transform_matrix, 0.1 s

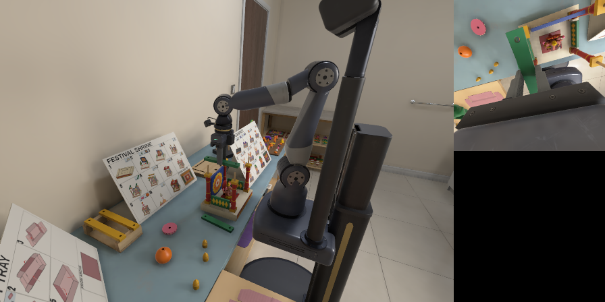R 327 105 265, 1 1 -100, 0 -100 -1, 25. Base. Camera -4 801 632, 37 -84 -39, -91 -42 3
matrix: 1.000 -0.001 0.013 0.327 -0.001 -1.000 0.011 0.105 0.013 -0.011 -1.000 0.265; gripper: 0.025
base: 0.000 0.000 0.000

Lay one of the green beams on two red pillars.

matrix: 1.000 -0.001 0.010 0.328 -0.001 -1.000 0.003 0.085 0.010 -0.003 -1.000 0.261; gripper: 0.000
